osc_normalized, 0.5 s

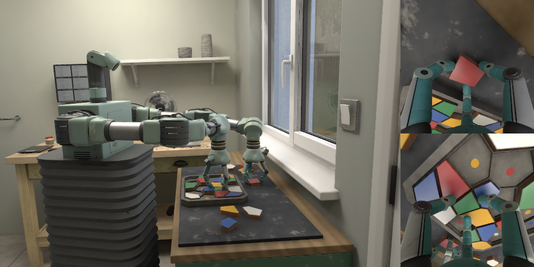R 513 34 60, 0 0 -100, -65 76 0, 49, tips 0 -33 147, 28 16 147, -28 16 146. L 645 191 32, 0 0 -100, 98 -18 0, 52, tips 0 34 147, 29 -17 146, -30 -18 147. Base. Camera 677 -1081 456, -20 97 -16, 98 20 -4

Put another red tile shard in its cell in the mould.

[0.213, -0.244, 0.060, -0.002, 0.003, 0.123, 0.15, 0.000, -0.006, 0.000, 0.006, 0.001, 0.001, 0.000, 0.000, 0.000, -0.092, -0.097, 0.260, -0.001, -0.013, 0.015, 0.47, 0.000, -0.001, -0.007, 0.000, 0.000, 0.000, 0.000, 0.000, 0.000, 0.000, 0.000, 0.000]
